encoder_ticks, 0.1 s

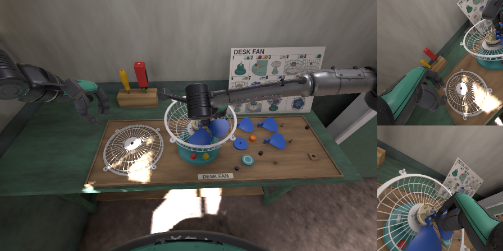R joints 92 27 -108 112 46 -92 114, 458 -64 1010, 6 -8 -100, 91 -41 8, 0, tips 15 39 124, 16 54 126, 7 44 66, -10 42 59, -21 40 54. L joints 64 86 -65 133 64 -60 40, 410 254 1090, 0 0 -100, -98 22 0, 23, tips 15 -28 124, 24 -66 125, 7 -65 126, -10 -40 66, -21 -39 60. Torso joints 373. Base. Head 0 49. Camera 88 0 1427, 64 0 -77, 0 -100 0
3092,2360,825,3318,2569,999,3340,0,15,39,124,16,54,126,7,44,66,-10,42,59,-21,40,54,2780,3023,1309,3562,2779,1363,2507,23,15,-28,124,24,-66,125,7,-65,126,-10,-40,66,-21,-39,60,373,0,0,2048,2048,2602

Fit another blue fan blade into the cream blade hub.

3069,2259,859,3209,2683,846,3526,0,17,47,121,18,45,123,7,45,65,-10,42,57,-21,41,52,2782,3023,1312,3563,2783,1360,2506,22,15,-28,124,24,-66,125,7,-65,125,-10,-41,66,-21,-39,59,371,0,0,2048,2048,2601
